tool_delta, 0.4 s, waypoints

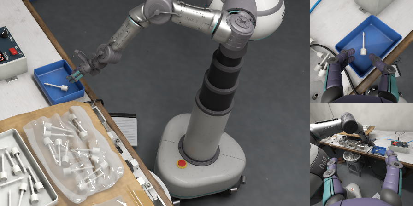R 215 969 1475, -48 26 -84, -86 2 50, 83, tips 0 -50 96, 8 49 97, -8 49 97. L -122 1270 1172, -68 73 7, 24 14 96, 24, tips 0 19 97, 8 -17 97, -8 -17 97. Camera 2107, 9 76 65, 99 -12 0

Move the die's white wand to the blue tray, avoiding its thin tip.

R500500500 L503498464500500500501t500500499i500499500m500500500
